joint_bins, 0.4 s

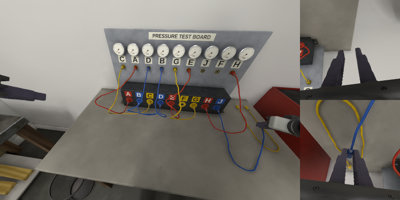R joints 99 109 -113 116 -131 49 -127, 405 -596 49, 56 -32 -77, 49 87 0, 14. L joints 117 90 -87 131 -97 82 -139, 443 369 264, 64 0 -77, 0 100 0, 26. Torso joints 360. Base. Head -4 42. Camera 153 -6 486, 74 -5 -67, -7 -100 0

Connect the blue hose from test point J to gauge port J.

144 135 166 153 164 173 99 0 127 129 127 129 127 126 128 52 130 128 128 128 128 128
